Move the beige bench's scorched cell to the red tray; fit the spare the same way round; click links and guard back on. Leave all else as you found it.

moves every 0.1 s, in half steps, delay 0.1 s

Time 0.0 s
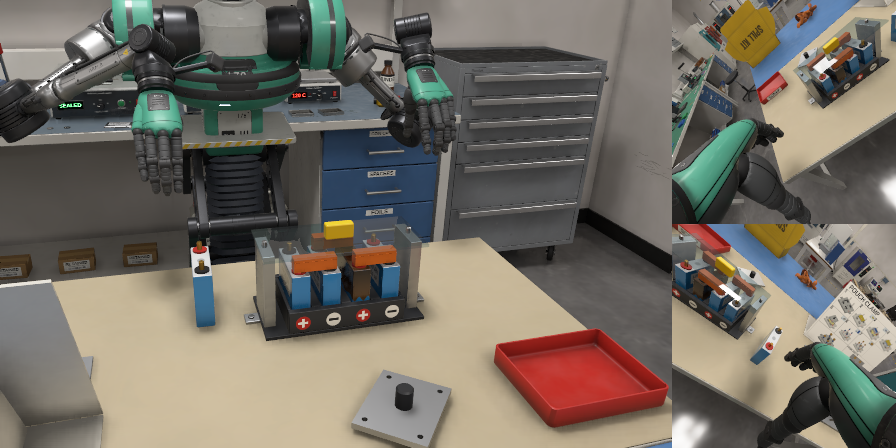C523 R435583493499600501526501403096t515488623i521606624m504606625r487607622l472604602e352567536 L543577536500600500475500597096t515512623i521394624m504394625r487393622l472396602e551588618

hold
B502500501
B506498502
B513497505
B520495507
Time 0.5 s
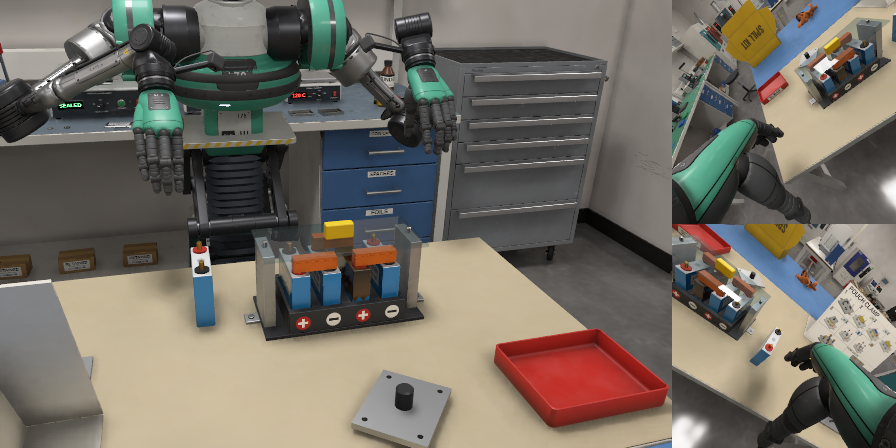C523 R436582492499600500526501403096t515488623i521606624m504606625r487607622l472604602e352567535 L543577535500600500474500597096t515512623i521394624m504394625r487393622l472396602e551588617

B527494509
B532492511
B536491513
B539490515
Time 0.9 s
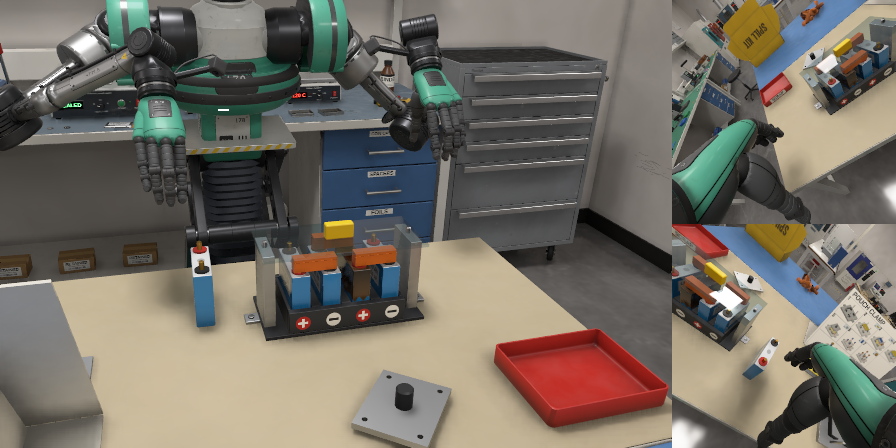C523 R440583480499600501529501404096t515488623i521606624m504606625r487607622l472604602e354567522 L546577526500600500471500596096t515512623i521394624m504394625r487393622l472396602e551588609

B542490516
B544490516
B545490516
B544490516
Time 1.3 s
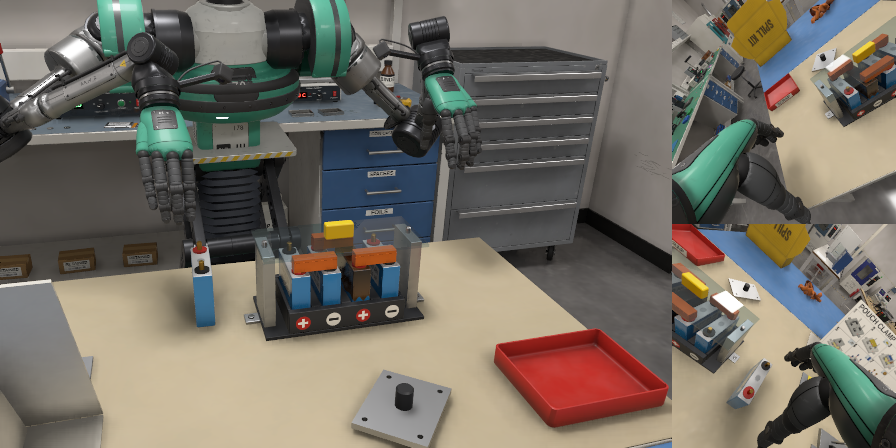C523 R446583462499600501533501406096t515488623i521606624m504606625r487607622l472604602e359567501 L550577513500600500467500594096t515512623i521394624m504394625r487393622l472396602e552588596

B542490515
B539490513
R499498503 L499498503 B535491512
B529493511
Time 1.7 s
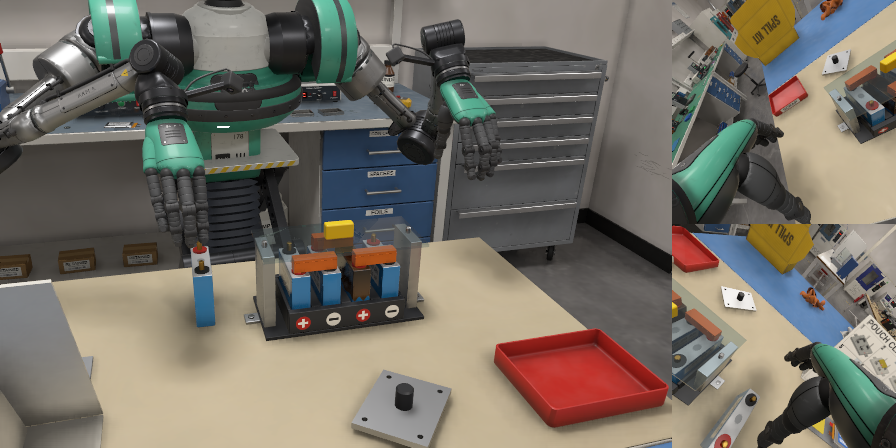C523 R453583445499600501537501407096t515488623i521606624m504606625r487607622l472604602e365567480 L555577500500600500463500593096t515512623i521394624m504394625r487393622l472396602e553588583

B524495509
B518496506
B511497504
hold
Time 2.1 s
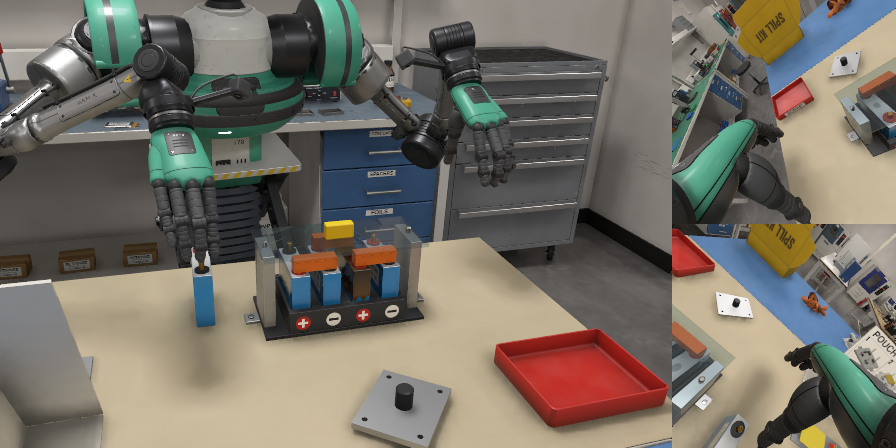C523 R457583435499600501539501408096t515488623i521606624m504606625r487607622l472604602e368567468 L558578493499600500461499592096t515512623i521394624m504394625r487393622l472396602e554588576

hold
hold
hold
hold
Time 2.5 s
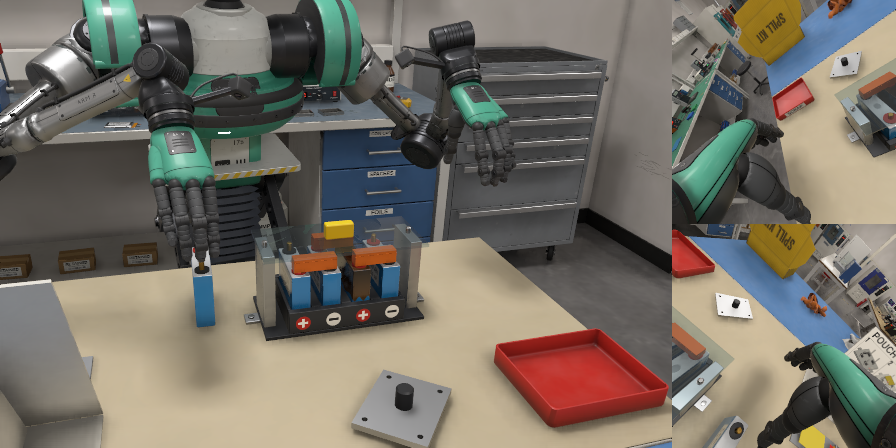C523 R457583436499600501539501408096t515488623i521606624m504606625r487607622l472604602e369567466 L558577493500600500461500592096t515512623i521394624m504394625r487393622l472396602e554588575

hold
hold
hold
hold
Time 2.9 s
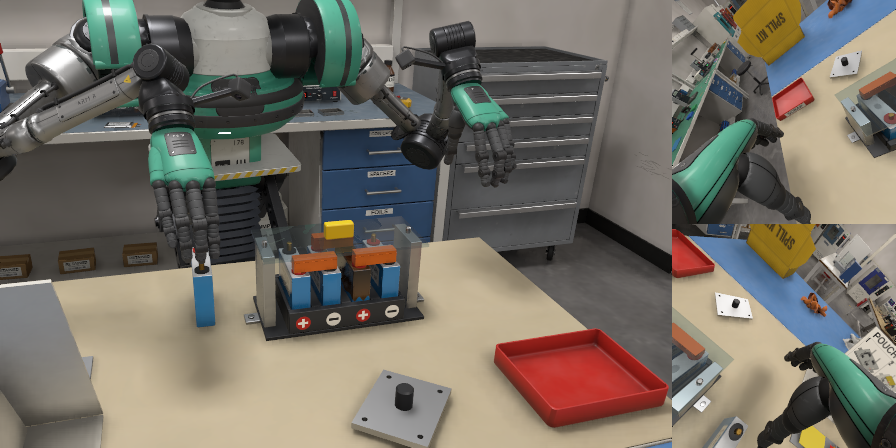C523 R457583435499600501539501408096t515488623i521606624m504606625r487607622l472604602e369567466 L558577493500600500461500592096t515512623i521394624m504394625r487393622l472396602e554588575

hold
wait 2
Ri501500500r500487501l500497502
Ri502500500m501500500r500460494l502476507
Ri502500500m502500500r502439468l506444494
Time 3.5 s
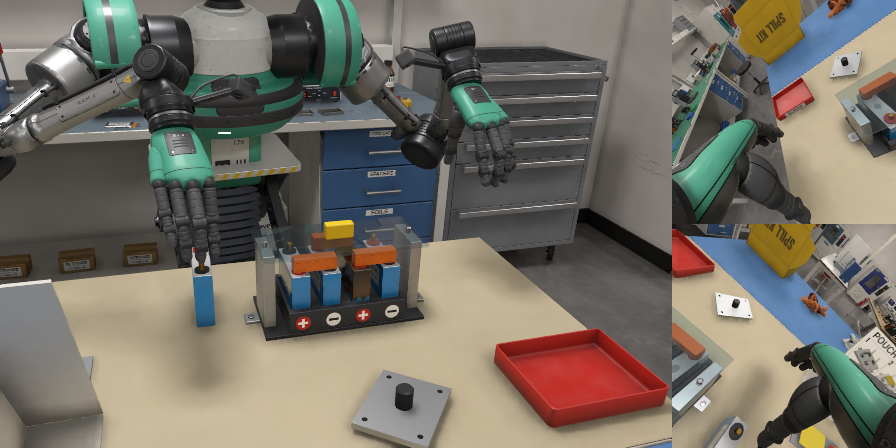C523 R457583435499600501539501408096t515488623i522605624m504606625r487598622l472602604e369567466 L558577493500600500461500592096t515512623i521394624m504394625r487393622l472396602e554588575

Rm502500500r503450451l507439465
Rr502476457l504463454
Rr501495478l501491465
Rl500500488
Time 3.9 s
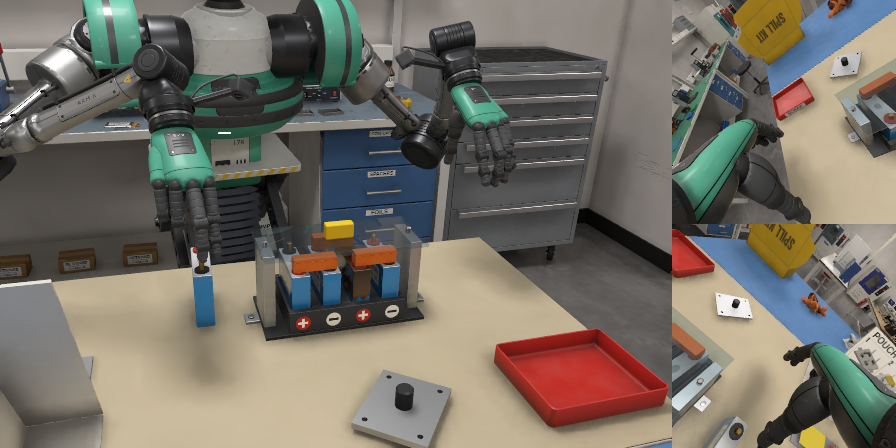C523 R457583435499600501539501408096t515488623i523606624m506606625r490540577l479537575e369567466 L558577493500600500461500592096t515512623i521394624m504394625r487393622l472396602e554588575

Rr500500495l501501495
Rr500501496 Lt500502500i500497499m500499500
Rr500500498 Lt500508496i500490495m500494497r500497499l500499499
Rr500500499 Lt500516491i500483489m500487492r500492495l499494496
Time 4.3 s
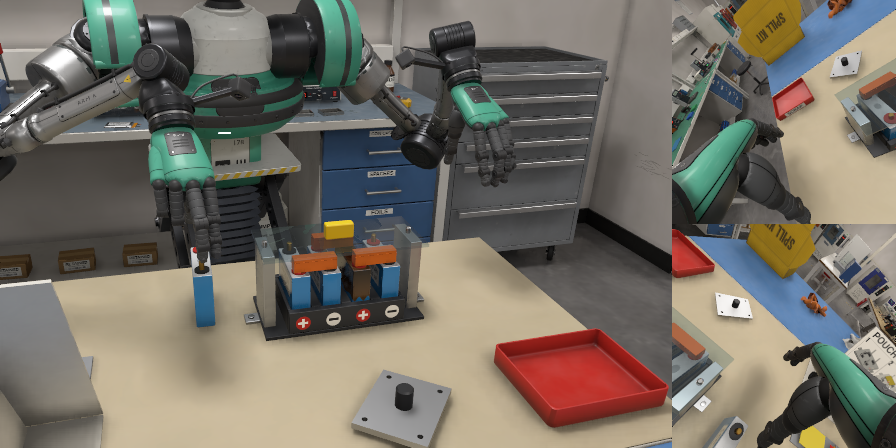C523 R457583435499600501539501408096t515488623i523606624m506606625r490540567l479539560e369567466 L558577493500600500461500592096t515513622i521393624m504393625r487393622l472396602e554588575

Rr500500499 Lt503520487i500480485m500480486r500482488l498487490
Lt500516488m500486489r500481486l498484486
Lt501509492i500491492m500491493l498485485
Lt498504496m500494495r500493494l499491490
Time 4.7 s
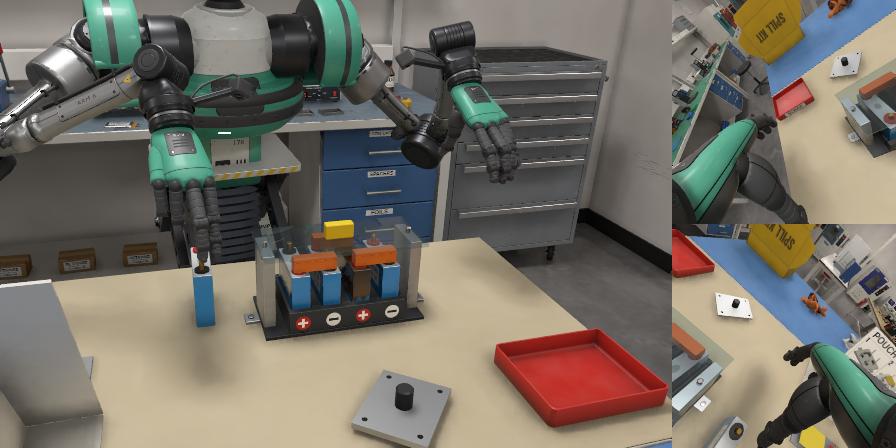C523 R457583435499600501539501408096t515488623i523606624m506606625r490540566l479539560e369567466 L558577493500600500461500592096t516534609i521372609m504374612r487374609l470383593e554588575

Lt497501498r500497497
Rt500501500i500497501m500499500 Lt499499500i500502502m500501501r500501501l501501501
R514498507t500506501i500490501m500493500 Lt500494505i500508506m500509507r500508507l502505506
R534498518500502500500t500512501i500486501m500488500 Lt501488509i500513510m500512510r500512510
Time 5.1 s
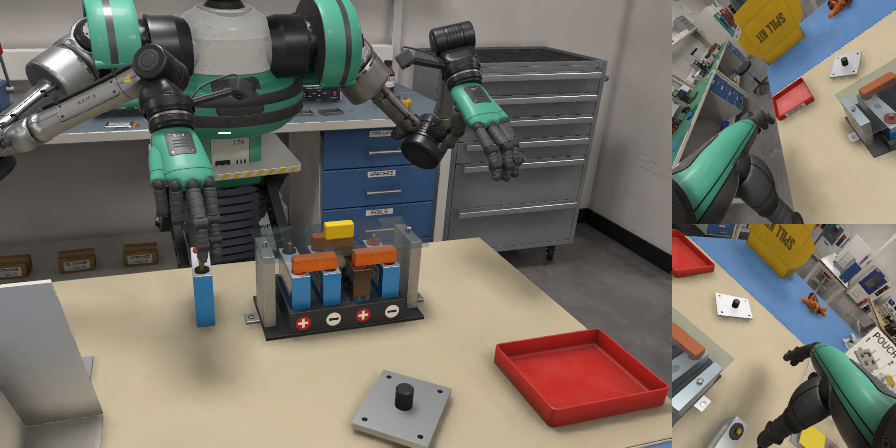C523 R457583435499600501539501408096t515488623i523605624m506606625r490540566l479539560e369567466 L558577493500600500461500592096t514536607i521371608m504370609r487370605l470378588e554588575

R559498531500506500500t500514501i501488500m500488500 Lt501489509i500512509m500511509r500512509l501505505
R578500540500508500500t500511500i501489500m500488500 Lt500491506i500505504m500505504r500506504l500504504
R589500544500508500500t500509500i500489500m500488500 Lt500497503m500501500r500503502l500504503
R592502545500508500500t500511500i500489500m500488500 Lt500495502i500507503m500504501
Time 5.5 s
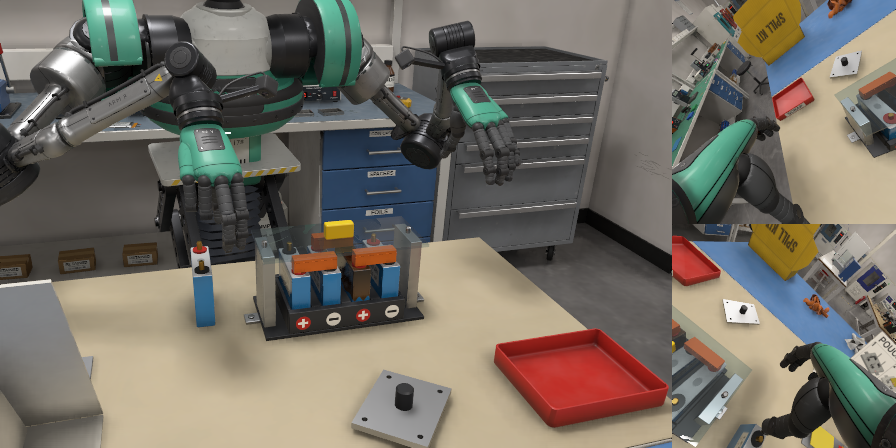C523 R468583441499600501536501407073t515503624i524589626m506592625r490540566l479539560e381569463 L558577493500600500461500592096t515524616i521384618m504383620r487383616l472385594e554588575

R591500548500506500500t500513500i500489500m500488500 Lt500505496i500502501m500502501
R591500548500506500500t500511500i500489500m500488500e601498496 Lt500502499
R591500548500508500500t500510500i500494500m500493500e593476492 Lt500495502i500501500m500501500
R588500547499508498500t500502500i500496500m500495500e585454489 Lt501480507i500510503m500505501
